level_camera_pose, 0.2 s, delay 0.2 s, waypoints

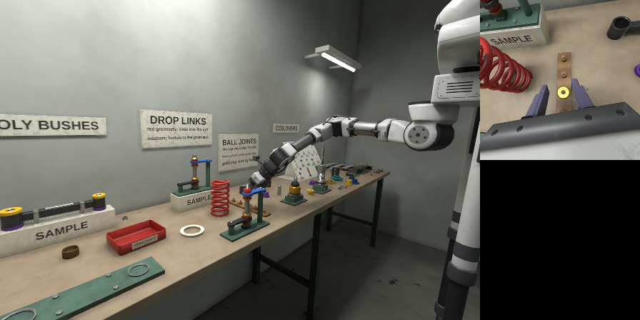R 46 298 986, -53 77 36, 56 0 83, 45. Base. Camera 1119, 0 15 99, 100 -2 0
R511575496447577536556500583045 B500500500

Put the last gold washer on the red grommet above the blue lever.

R511576496
